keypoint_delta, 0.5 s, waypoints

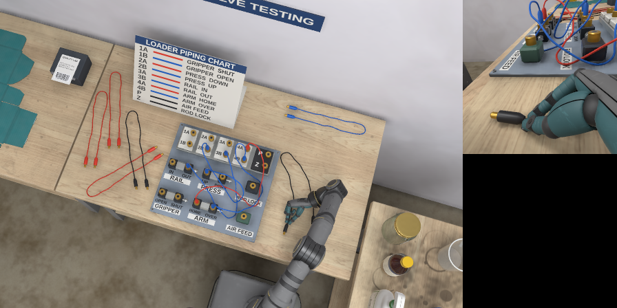R 245 1954 331, -34 62 -71, -90 0 44, 0, tips 14 33 106, 14 45 106, 6 37 56. Base. Camera 1957, 2 96 29, 100 -2 0

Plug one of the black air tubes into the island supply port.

R495423490510524520510524520t499509498i501491498m500501497 B500500500
